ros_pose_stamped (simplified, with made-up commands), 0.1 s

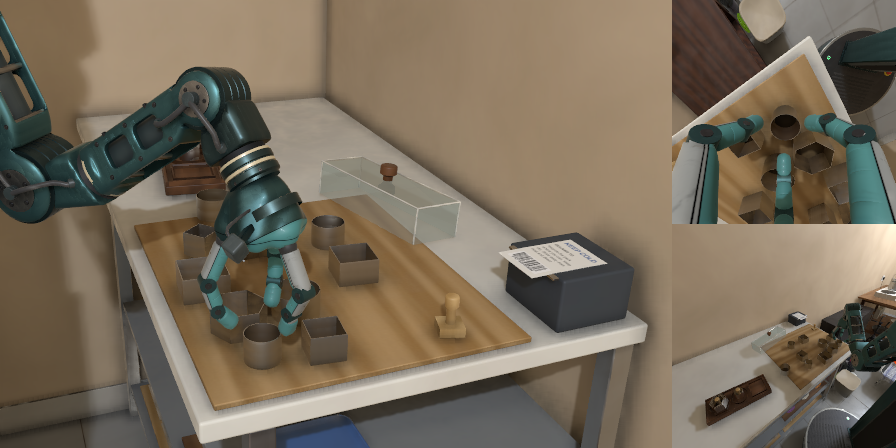R 90 -427 74, 0 0 -100, 31 95 0, 56, tips 0 -36 152, 31 18 152, -32 18 152. Camera -629 -808 541, 85 35 -40, 39 -92 2
pose: {position: {x: 0.0898, y: -0.4265, z: 0.0740}, orientation: {x: 0.159, y: 0.987, z: 0.000, w: 0.001}}
gripper: {position: 0.0562}
thumb: {thumb_x: 0.0000, thumb_y: -0.0363, thumb_z: 0.1524}
index: {index_x: 0.0314, index_y: 0.0181, index_z: 0.1522}
middle: {middle_x: -0.0317, middle_y: 0.0183, middle_z: 0.1525}

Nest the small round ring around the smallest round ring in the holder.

pose: {position: {x: 0.0913, y: -0.4246, z: 0.0482}, orientation: {x: 0.164, y: 0.987, z: 0.000, w: 0.001}}
gripper: {position: 0.0467}
thumb: {thumb_x: 0.0000, thumb_y: -0.0314, thumb_z: 0.1524}
index: {index_x: 0.0274, index_y: 0.0161, index_z: 0.1522}
middle: {middle_x: -0.0278, middle_y: 0.0154, middle_z: 0.1525}
